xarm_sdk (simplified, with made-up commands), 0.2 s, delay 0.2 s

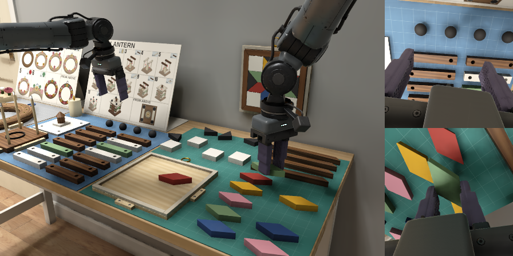R 219 -398 871, 0 0 -100, 88 -47 0, 32. L 326 186 940, 16 -2 -99, -11 -99 0, 94. Base. Camera -453 -603 1219, 80 49 -35, 52 -85 -1
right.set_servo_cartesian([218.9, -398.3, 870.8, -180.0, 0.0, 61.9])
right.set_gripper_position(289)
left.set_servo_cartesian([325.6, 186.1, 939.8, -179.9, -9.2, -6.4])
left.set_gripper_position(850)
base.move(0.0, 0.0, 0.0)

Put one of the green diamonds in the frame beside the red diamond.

right.set_servo_cartesian([162.9, -310.6, 875.0, -180.1, 0.0, 54.2])
right.set_gripper_position(199)
left.set_servo_cartesian([325.7, 186.1, 940.0, -179.8, -9.2, -6.4])
